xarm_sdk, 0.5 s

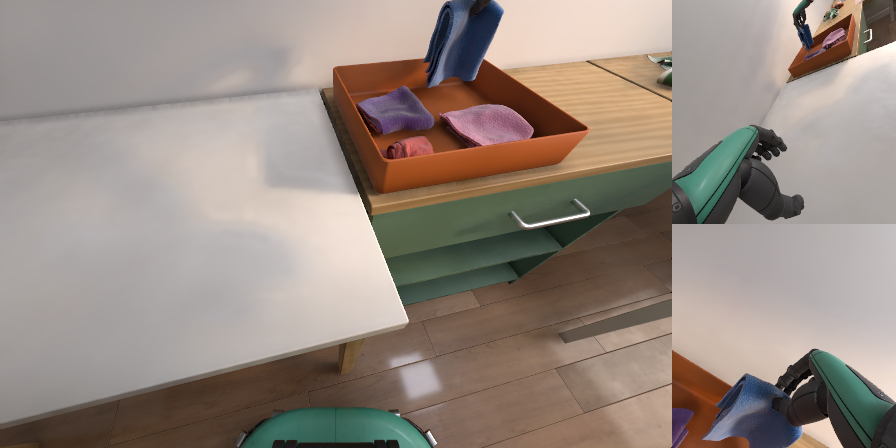R 827 -253 983, 44 9 -89, 87 18 45, 4, tips 16 35 125, 22 54 126, 5 54 126, -13 49 122, -28 49 110. L 415 470 931, 12 -9 -99, -82 55 -15, 66, tips 15 -6 124, 21 -88 125, 4 -88 125, -12 -88 121, -27 -88 110. Base. Head 0 32. Camera 244 0 1090, 60 0 -80, 0 -100 0
right.set_servo_cartesian([827.0, -253.2, 982.6, 153.1, 0.0, 101.6])
right.set_gripper_position(39)
right.move_thumb(15.7, 34.6, 124.6)
right.move_index(22.2, 54.5, 126.3)
right.move_middle(5.4, 53.6, 126.3)
right.move_ring(-13.2, 48.8, 122.0)
right.move_little(-27.8, 49.0, 109.5)
left.set_servo_cartesian([414.7, 470.1, 931.4, -171.4, -0.3, -124.0])
left.set_gripper_position(585)
left.move_thumb(15.3, -6.4, 124.0)
left.move_index(20.7, -87.5, 125.5)
left.move_middle(4.0, -87.5, 125.4)
left.move_ring(-12.3, -88.1, 121.1)
left.move_little(-26.9, -87.6, 109.7)
base.move(0.0, 0.0, 0.0)
head.move(-0.1, 32.0)

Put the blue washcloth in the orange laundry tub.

right.set_servo_cartesian([836.1, -263.0, 974.1, 152.5, -0.4, 101.1])
right.set_gripper_position(3)
right.move_thumb(19.9, 71.7, 106.5)
right.move_index(19.2, 33.6, 116.2)
right.move_middle(5.1, 41.2, 119.9)
right.move_ring(-12.2, 47.7, 121.3)
right.move_little(-27.8, 49.6, 109.5)
left.set_servo_cartesian([414.7, 470.2, 931.3, -171.4, -0.3, -124.0])
left.set_gripper_position(583)
left.move_thumb(15.3, -6.8, 124.0)
left.move_index(20.6, -87.6, 125.1)
left.move_middle(3.6, -87.4, 125.2)
left.move_little(-27.8, -88.9, 109.9)
base.move(-0.1, 0.0, 0.0)
